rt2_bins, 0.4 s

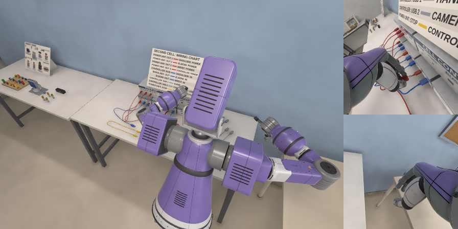R 467 -307 192, 7 6 -100, 78 -62 2, 25, tips 15 27 124, 24 67 125, 7 66 125, -10 41 66. L 541 384 134, 10 1 -99, -5 -100 -1, 8, tips 14 -36 124, 24 -57 125, 6 -59 125, -10 -42 56. Base. Camera -441 -140 1113, 64 34 -69, 44 -90 -3

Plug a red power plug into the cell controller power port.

0 128 128 128 128 128 128 187 128 128 128 128 128 128 128 128 128 128 128 128 130 129 123 128 127 135 255 128 128 128 128 128 128 128 128 128 128 128 128 128 128 128
